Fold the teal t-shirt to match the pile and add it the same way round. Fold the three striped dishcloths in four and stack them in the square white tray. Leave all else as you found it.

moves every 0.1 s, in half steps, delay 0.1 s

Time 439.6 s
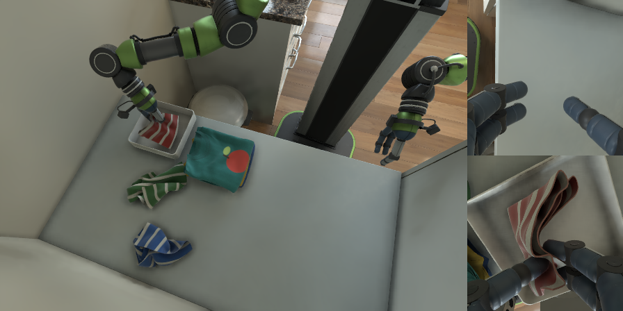C568 R426679355500600500421500562000t500495640i512507644m488507644e495617390 L603677318488591460474458413034t500526645i512475647m488475647e698612356

R506498496500494500500
hold
hold
hold
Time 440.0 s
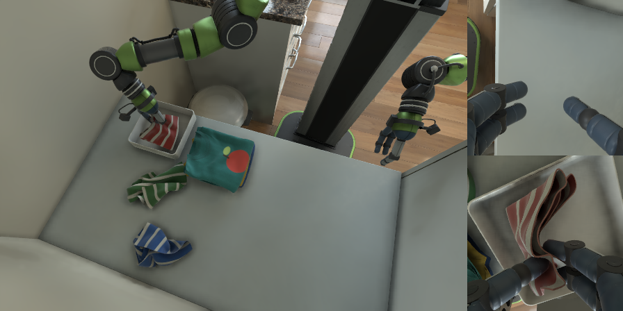C568 R427679354500600500419500559000t500495640i512507644m488507644e495617389 L603677318488591460474458413034t500526645i512475647m488475647e698612356

hold
R502502500
R502508500
R502516502
R504524502
R504528504500502502500
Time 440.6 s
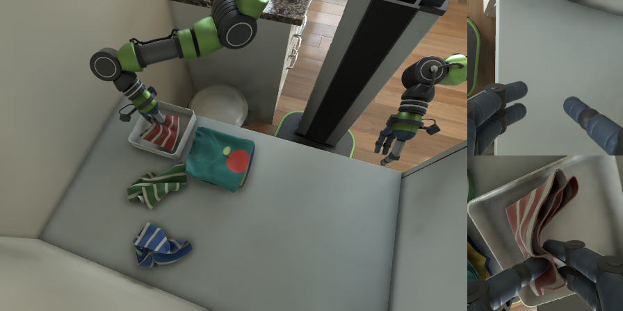C568 R427680354500600500419500559000t500495640i512507644m488507644e495617389 L604677318488591460474458413034t500526645i512475647m488475647e698612356

R502532504500504502500
R499532510500506502500
R495532514502510502500
R489528521502512504500
